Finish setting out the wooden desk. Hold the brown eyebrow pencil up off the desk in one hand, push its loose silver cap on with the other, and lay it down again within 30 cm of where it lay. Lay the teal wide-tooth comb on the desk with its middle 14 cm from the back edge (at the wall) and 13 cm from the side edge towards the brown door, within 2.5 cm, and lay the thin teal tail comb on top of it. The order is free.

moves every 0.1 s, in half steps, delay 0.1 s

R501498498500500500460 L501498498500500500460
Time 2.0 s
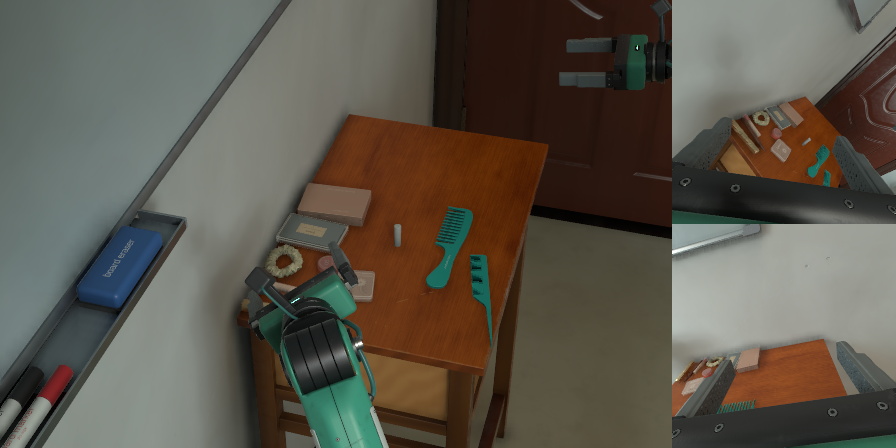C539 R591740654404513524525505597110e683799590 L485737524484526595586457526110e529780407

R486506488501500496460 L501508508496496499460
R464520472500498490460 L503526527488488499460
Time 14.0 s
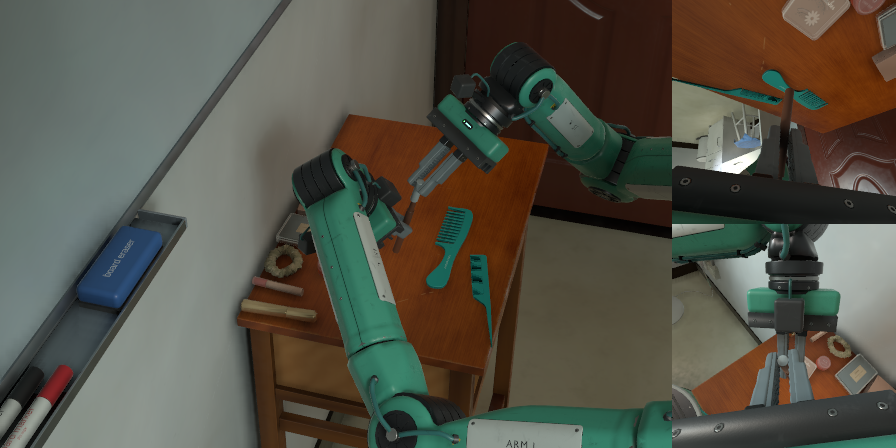C539 R527742571432566467437472573011e614774627 L523763578551574545460474588010e523758471

R497516500
R499514502
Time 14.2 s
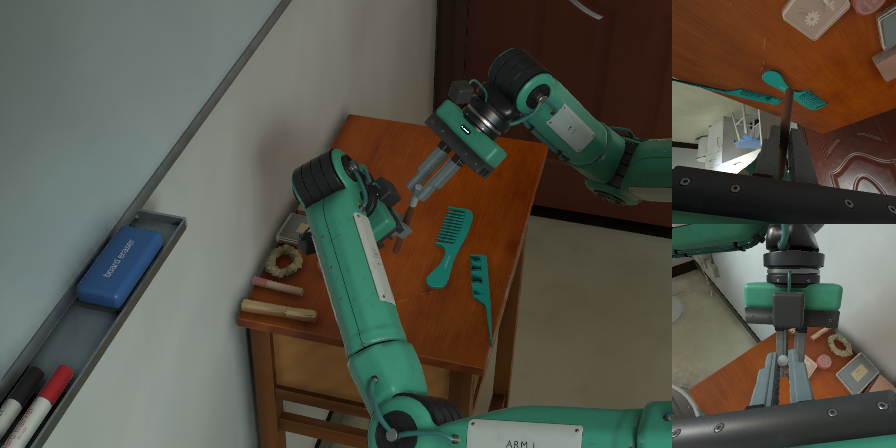C539 R526745571432566468437472573011e615775627 L523764578550574545460474588010e523758471

R499512502
R497510500
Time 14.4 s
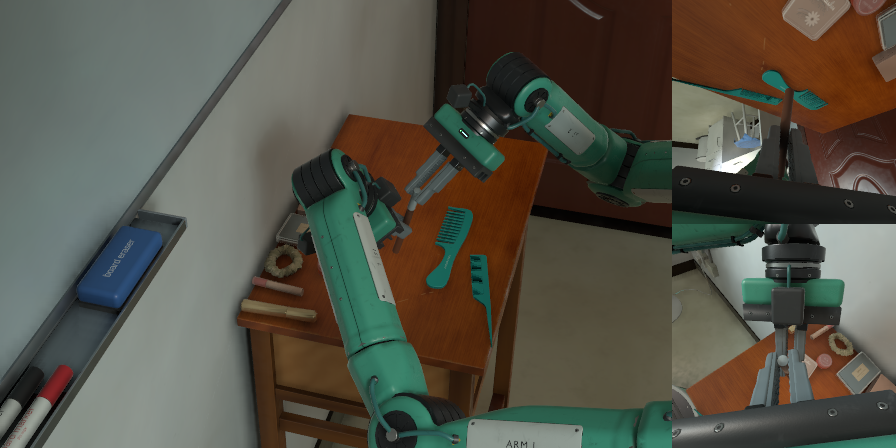C539 R526747572432566468438472573011e617776626 L523764578551574545460474588010e523758471

R497512500
R497516500
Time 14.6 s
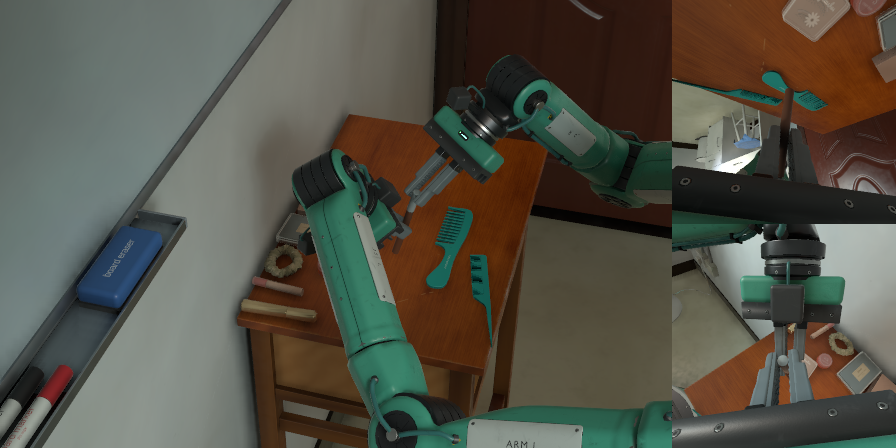C539 R525748572432566467437472573011e617776626 L523764578550574545460474588010e523758471

hold
hold
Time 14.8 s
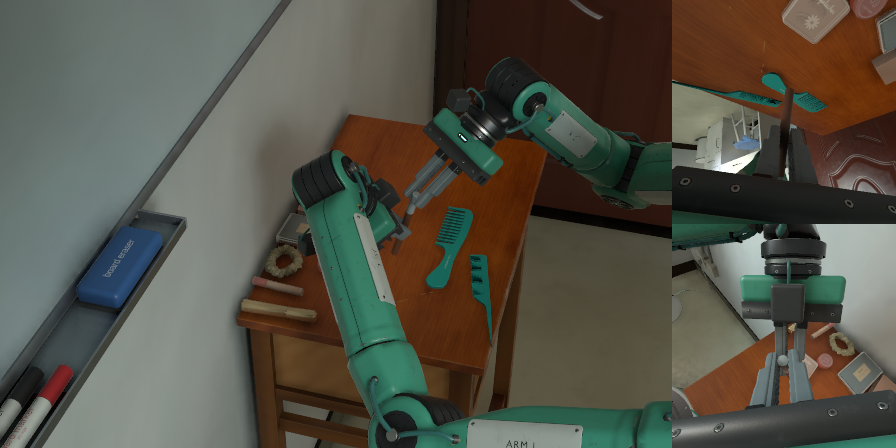C539 R525749572432565467437472573011e618777626 L522765578550574545460474588010e523758471

L505486496
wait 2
R500496497
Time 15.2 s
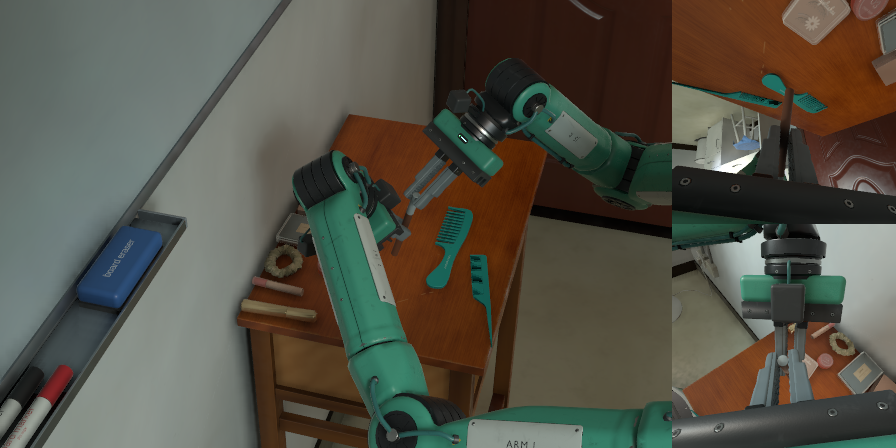C539 R525749572432565467437472573011e619777626 L522765578550575545459474588010e523758471

R503486495
R502486494
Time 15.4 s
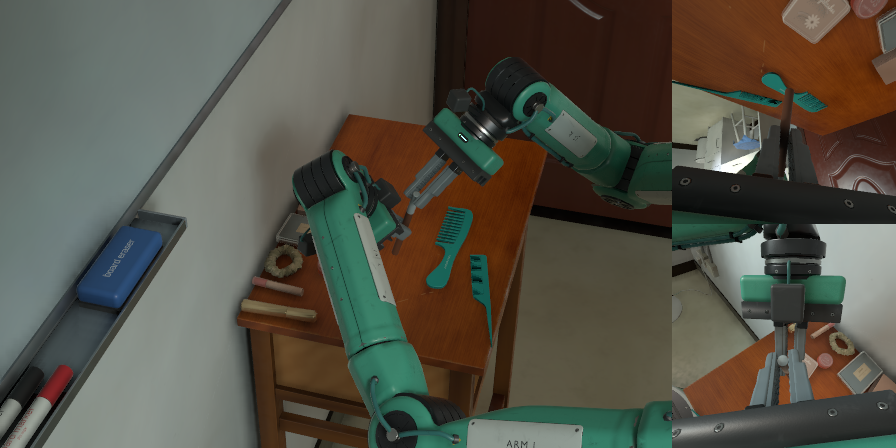C539 R525749572432566467437472573011e618776626 L523765578550574545460474588010e523758471

hold
hold
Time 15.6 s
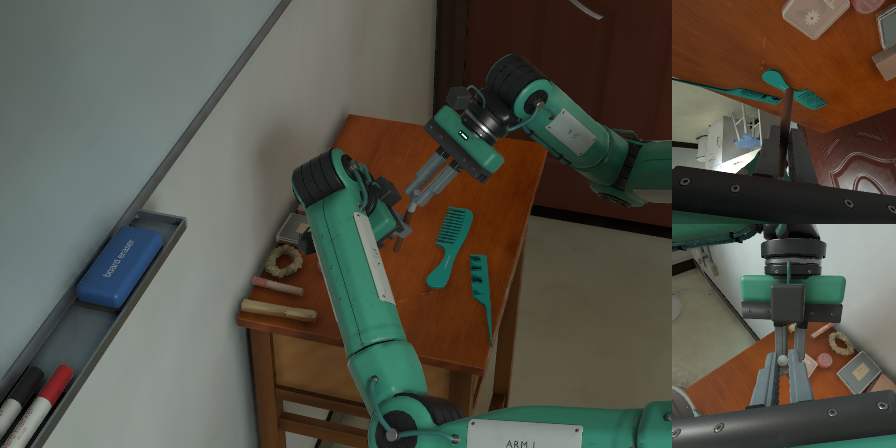C539 R526748572433566468438472573011e617776627 L523763578551574545460474588010e523758471

R501496498
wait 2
R502496497502500501519
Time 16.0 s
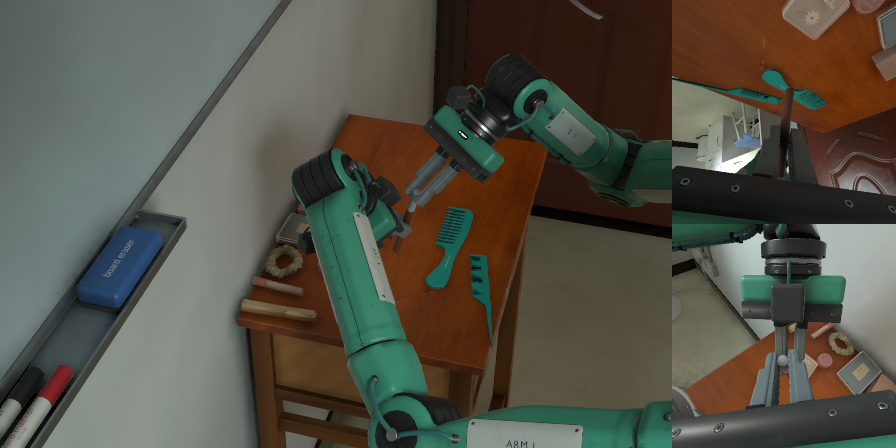C539 R525748572433566468437472573011e617775627 L523763578551574545460474588010e523758471

hold
hold
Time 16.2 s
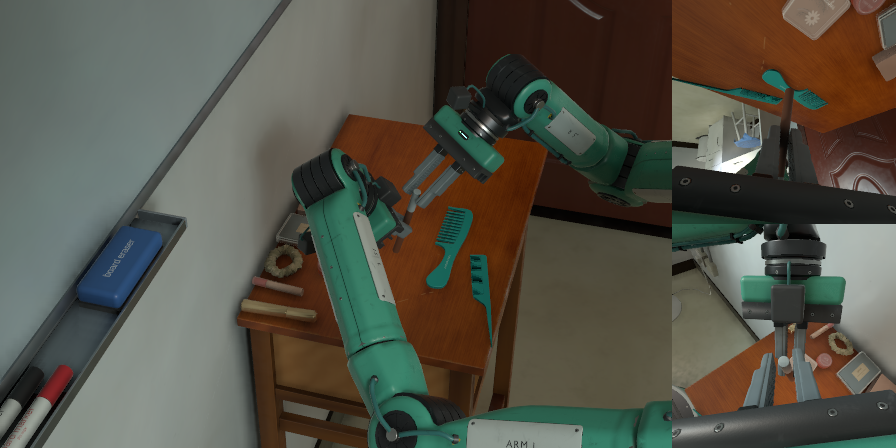C539 R526747572432566468438472573029e617775627 L523763578551574545460474588010e523758471

R501498498
R510484500
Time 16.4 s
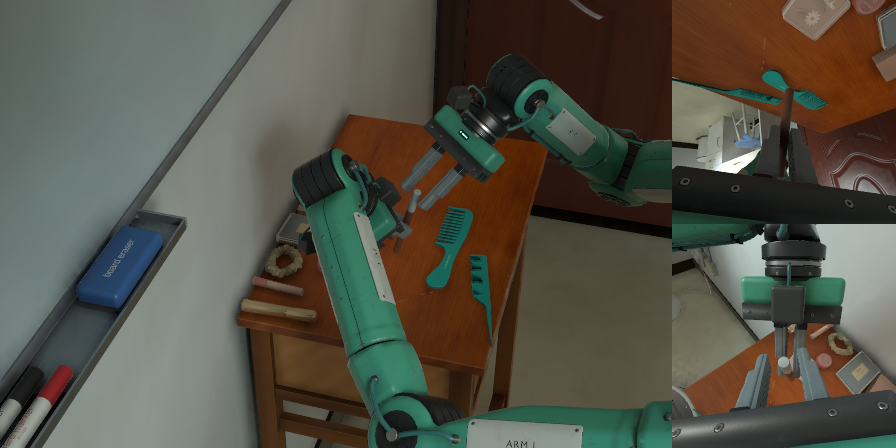C539 R526747572432566468438471573030e617775627 L523763578550574545460474588010e523758471

R527460504
R541466519498492496510e517484517 L501500496499500504500
